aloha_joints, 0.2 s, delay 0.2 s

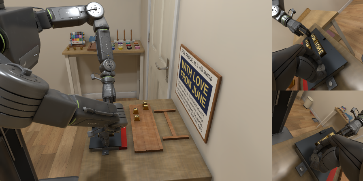R joints 85 53 -122 98 129 -45 -93, 402 -192 34, -1 1 -100, -33 94 2, 18, tips 11 23 104, 20 54 105, 4 54 105, -8 34 49, -18 34 44. L joints 99 25 -145 106 9 5 66, 404 46 36, 1 -6 -100, -1 100 -6, 17, tips 15 -22 104, 19 -51 104, 4 -51 103, -8 -34 49, -18 -33 44. Torso joints 856. Base. Camera 461 -766 555, 9 88 -47, 99 -11 0
[1.726, 0.437, -2.533, 1.857, 0.165, 0.092, 1.151, 0.21, 0.015, -0.022, 0.104, 0.019, -0.051, 0.104, 0.004, -0.051, 0.103, -0.008, -0.034, 0.049, -0.018, -0.033, 0.044, 1.480, 0.928, -2.136, 1.716, 2.253, -0.785, -1.623, 0.22, 0.011, 0.023, 0.104, 0.020, 0.054, 0.105, 0.004, 0.054, 0.105, -0.008, 0.034, 0.049, -0.018, 0.034, 0.044, 0.856, 0.000, 0.000, 0.000]

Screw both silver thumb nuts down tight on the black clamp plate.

[1.680, 0.303, -2.465, 1.563, -0.323, 0.694, 1.176, 0.00, 0.014, -0.043, 0.097, 0.019, -0.046, 0.102, 0.005, -0.047, 0.101, -0.008, -0.035, 0.048, -0.018, -0.034, 0.043, 1.570, 1.075, -2.317, 1.990, 1.520, -0.235, -0.396, 0.04, 0.016, 0.049, 0.095, 0.018, 0.042, 0.102, 0.005, 0.043, 0.100, -0.008, 0.035, 0.047, -0.018, 0.034, 0.044, 0.856, 0.000, 0.000, 0.000]
